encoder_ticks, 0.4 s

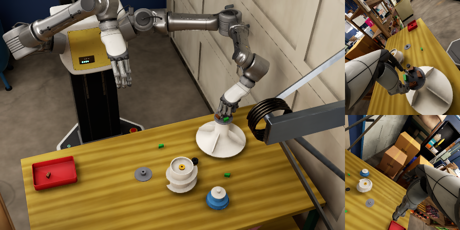R joints 118 39 -58 67 -100 102 -127, 614 12 528, 0 0 -100, 100 0 0, 104, tips 9 -10 133, 25 112 135, 7 113 135, -11 113 131. L joints 54 84 -41 92 123 -76 -52, 601 440 192, -1 -2 -100, -30 95 -2, 29, tips 13 -19 134, 16 -82 135, 7 -47 80, -11 -44 71. Torso joints 630. Base. Camera 1824 -237 1544, -67 24 -70, 33 95 1
3388,2488,1390,2815,906,3214,600,104,9,-10,133,25,112,135,7,113,135,-11,113,131,2668,3001,1578,3093,3450,1181,1454,29,13,-19,134,16,-82,135,7,-47,80,-11,-44,71,630,0,0,2048

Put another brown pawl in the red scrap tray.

3388,2488,1390,2815,905,3213,600,104,9,-10,133,25,112,135,7,113,135,-11,113,131,2626,3078,1568,3200,3392,1337,1652,29,13,-20,134,16,-82,135,7,-47,79,-11,-44,71,630,0,0,2048
